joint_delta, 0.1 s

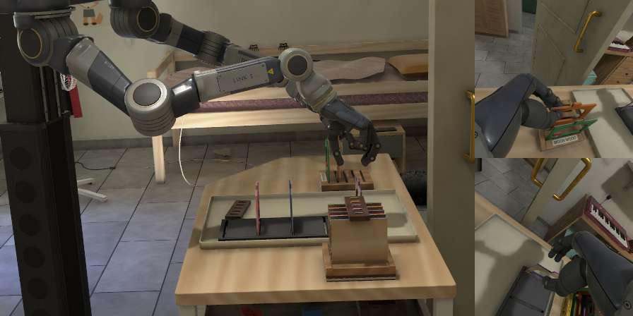R joints 12 67 -52 48 42 -63 9, 712 -101 989, 0 0 -100, 96 28 0, 36, tips 15 22 124, 24 72 125, 6 72 125, -10 40 66, -21 39 60. L joints 63 67 -99 83 73 -21 58, 615 205 967, 24 -73 -64, -94 -34 3, 0, tips 15 -38 125, 24 -52 126, 7 -54 125, -10 -43 56, -22 -42 51. Torso joints 641. Base. Camera 1021 -1679 1446, -32 91 -27, 95 32 -6

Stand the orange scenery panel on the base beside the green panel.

R500500500499500500500501t500500500i500499500m500500500r500500499l501500499 L514482501509480503526500t502490497i499505498m499504499r500500500l500500500 B500500500
